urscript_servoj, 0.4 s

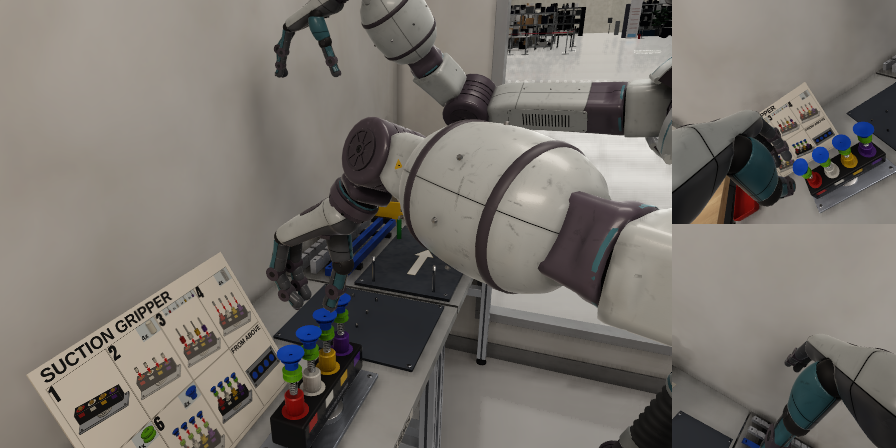R joints 97 11 -34 76 33 -111 31, 836 -53 583, 0 0 -100, 100 0 0, 119, tips 21 -14 152, 30 130 154, 6 130 155. L joints 62 89 -44 123 69 -63 38, 576 454 305, 2 1 -100, -100 0 -2, 27, tips 21 -34 153, 33 -81 155, 9 -82 155. Torso joints 542. Base. Camera 262 1032 670, 40 -84 -36, -91 -42 -4
servoj([1.6926, 0.1840, -0.5965, 1.3211, 0.5803, -1.9320, 0.5486]) # right
rq_move(0) # right
set_thumb([0.021, -0.014, 0.152]) # right
set_index([0.030, 0.130, 0.154]) # right
set_middle([0.006, 0.130, 0.155]) # right
servoj([1.0758, 1.5460, -0.7761, 2.1412, 1.2007, -1.1035, 0.6687]) # left
rq_move(198) # left
set_thumb([0.021, -0.034, 0.153]) # left
set_index([0.033, -0.081, 0.155]) # left
set_middle([0.009, -0.082, 0.155]) # left
set_torso([0.542])
set_base([0.000, 0.000, 0.0000])

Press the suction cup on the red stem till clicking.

servoj([1.6927, 0.1834, -0.5977, 1.3190, 0.5794, -1.9304, 0.5479]) # right
servoj([1.0823, 1.6161, -0.7597, 2.1904, 1.2706, -1.1059, 0.6681]) # left
rq_move(130) # left
set_thumb([0.021, -0.018, 0.153]) # left
set_index([0.034, -0.098, 0.155]) # left
set_middle([0.009, -0.099, 0.155]) # left
set_base([0.000, 0.000, -0.0002])
